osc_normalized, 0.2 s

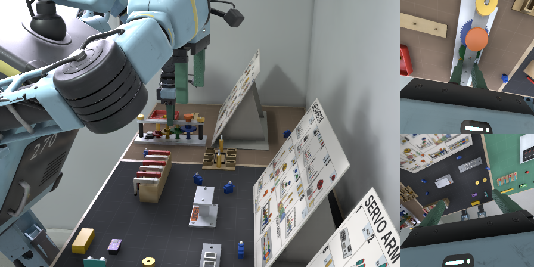R 430 -42 372, 0 0 -100, 0 -100 0, 110. L 188 594 77, -1 0 -100, 14 -99 0, 21. Base. Camera 650 -871 600, -22 91 -35, 97 24 0

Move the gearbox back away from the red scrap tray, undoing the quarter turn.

[0.000, 0.000, 0.000, 0.000, 0.000, 0.000, -1.00, -0.002, -0.001, 0.072, 0.000, 0.000, 0.000, 0.81, 0.000, 0.000, 0.000]
